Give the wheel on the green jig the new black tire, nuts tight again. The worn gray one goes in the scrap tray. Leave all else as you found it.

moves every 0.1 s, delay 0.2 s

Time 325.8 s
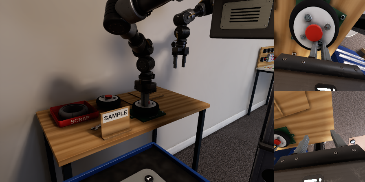C518 R570549535500600500580500559070e617453563 L511588463500600500572500431013e483484421

L501500499500440500500
L502500499500438500500e500516490
L502500500500438500500
L501500501500445500491
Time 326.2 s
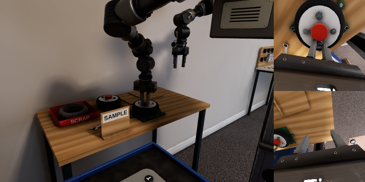C518 R570549535500600500580500559070e616453563 L512588463500600500596500472019e483487419

L501500500500484500500
L499500500500527500500e499492504
L499500500500555500500
L499500500500562500500
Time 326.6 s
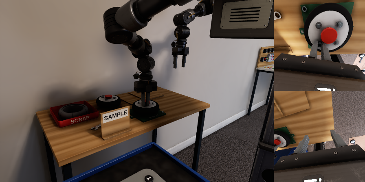C518 R570549535500600500580500559070e616453563 L512588463500600500594500534013e483492416

L499500500500562500500e499482510
L499500500500554500510
L499499500500516500506
L500499499500473500500
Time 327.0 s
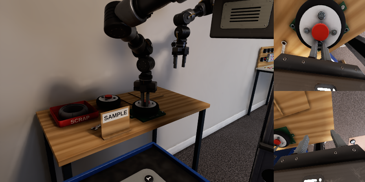C518 R570549535500600500580500559070e616453563 L512588463500600500591500460013e483486420

L501500499500446500500e500514491
L501500499500438500500
L501500500500438500500
L501500500500446501491
